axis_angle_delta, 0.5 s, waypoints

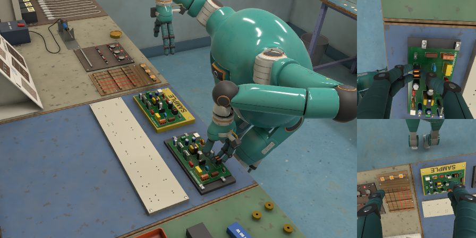R 362 -86 207, 0 0 -100, 0 100 0, 126, tips 0 -75 146, 12 74 147, -12 74 147. L 348 393 50, -4 0 -100, 99 10 -4, 12, tips 0 15 146, 12 -15 147, -12 -13 147. Base. Camera 802 1104 834, -32 -72 -61, -93 37 5

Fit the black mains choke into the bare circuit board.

right position: 0.0 0.0 0.0
left position: 0.0 0.0 -0.4; rotation: 0.03 0.01 -1.00 2.0; gripper: 0.0; thumb: 0.0 -0.5 -0.2; index: 0.0 0.3 0.0; middle: 0.0 0.5 -0.2
base: 0.0 0.0 0.0
